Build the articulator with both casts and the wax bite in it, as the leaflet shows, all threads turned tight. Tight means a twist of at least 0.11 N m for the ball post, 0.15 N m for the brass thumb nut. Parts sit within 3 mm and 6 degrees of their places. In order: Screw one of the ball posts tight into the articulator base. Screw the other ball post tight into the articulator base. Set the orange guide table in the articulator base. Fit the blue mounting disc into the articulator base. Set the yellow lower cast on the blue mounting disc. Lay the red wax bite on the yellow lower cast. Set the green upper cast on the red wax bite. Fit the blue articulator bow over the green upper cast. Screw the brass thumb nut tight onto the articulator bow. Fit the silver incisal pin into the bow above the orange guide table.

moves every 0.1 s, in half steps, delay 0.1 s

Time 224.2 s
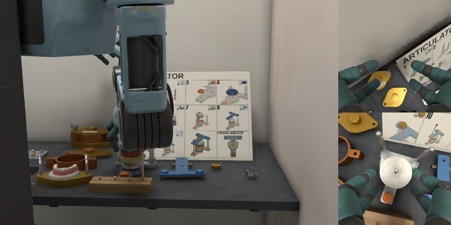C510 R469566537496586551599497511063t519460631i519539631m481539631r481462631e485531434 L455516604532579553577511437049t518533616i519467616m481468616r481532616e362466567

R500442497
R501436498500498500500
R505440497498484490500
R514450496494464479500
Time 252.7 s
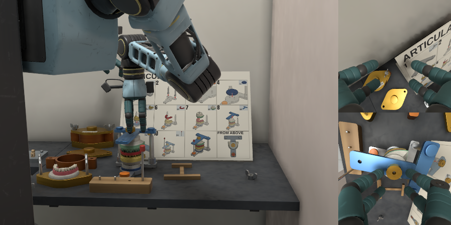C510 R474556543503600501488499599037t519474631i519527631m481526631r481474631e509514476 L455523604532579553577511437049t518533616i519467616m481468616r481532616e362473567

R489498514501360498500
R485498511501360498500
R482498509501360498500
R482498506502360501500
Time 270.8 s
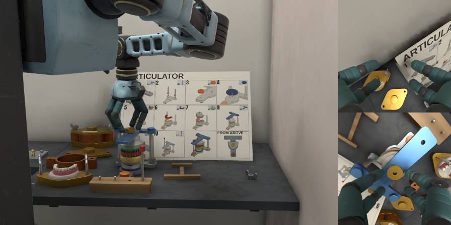C510 R466556546497600504423500437036t519474631i519526631m481526631r481474631e517493485 L455523604532579553577511437049t518533616i519467616m481468616r481532616e362473567

R492498475500354500500e503480505
R496500476500352500500e506472505
R501500477502362501500e505474507
R504500480502384501500e503480505
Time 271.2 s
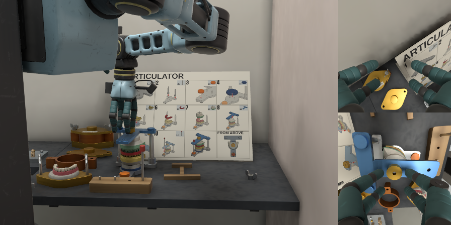C510 R465556542495600500495500400036t519474631i519526631m481526631r481474631e518490486 L455523604532579553577511437049t518533616i519467616m481468616r481532616e362473567

R506498484500416500500e504486501
R503498490500452500500
R502498494500478500500
hold
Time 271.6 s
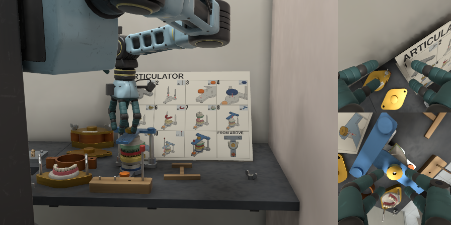C510 R465556540495600497548500412036t519474631i519526631m481526631r481474631e519487486 L455523604532579553577511437049t518533616i519467616m481468616r481532616e362473567

hold
hold
Rt500503500i500496500m500497500r500503500
Rt500512500i500488500m500488500r500511500
Rr500511500
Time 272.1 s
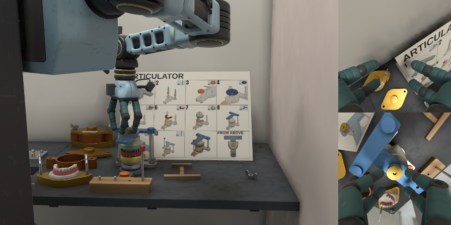C510 R465556540495600497551500414033t519475631i519524631m481525631r481475631e519487486 L455523604532579553577511437049t518533616i519467616m481468616r481532616e362473567

Rt500503499i500494498m500494499r500506499
Rt500507497i500486495m500489496r500511496
Rt500513494i500477489m500483491r500518491
Rt500515494i500476489m500481491r500519491
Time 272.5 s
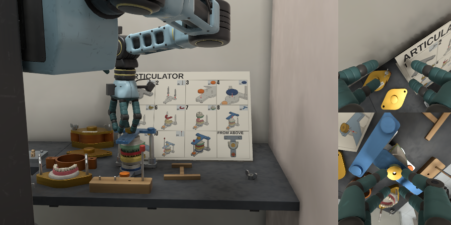C510 R465556540496600497551500414022t519481631i519519631m481513629r481487629e519487486 L455523604532579553577511437049t518533616i519467616m481468616r481532616e362473567

Rt500517494i500475489m500485493r500515493
Rm500490495r500510496
R500500497t500516494
R500502497
R500504497
R500506497500502500500
R498506499500520500500
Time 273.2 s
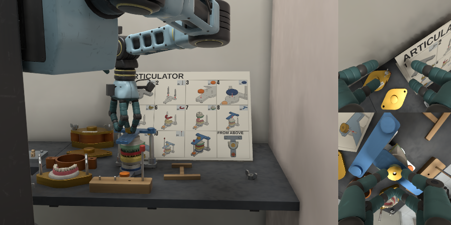C510 R465557540496600497551500414020t519482630i519518631m481506626r481494626e519487486 L455523604532579553577511437049t518533616i519467616m481468616r481532616e362473567

R497504503500546500500
R495504509500582500500
R497504513500612500500
R499504517500634500500e493512499
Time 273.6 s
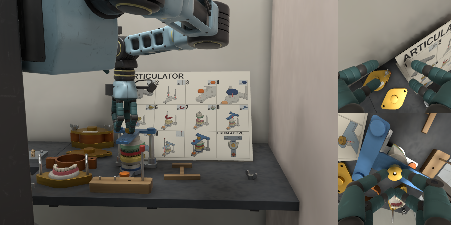C510 R465557541495600499524500403020t519482630i519518631m481506626r481494626e518488486 L455523604532579553577511437049t518533616i519467616m481468616r481532616e362473567

R503504518500644500500e493512499
R508504519500648500500e494512498
R512504517502650501500e495518496
R515504513502650501500e498516496
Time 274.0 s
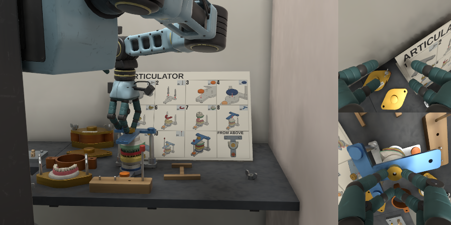C510 R465557545496600502448500415020t519482630i519518631m481506626r481494626e517490486 L455523604532579553577511437049t518533616i519467616m481468616r481532616e362473567

R518504510502650501500
R522504505500648500500
R522504502500648500500
R524504496500648500500
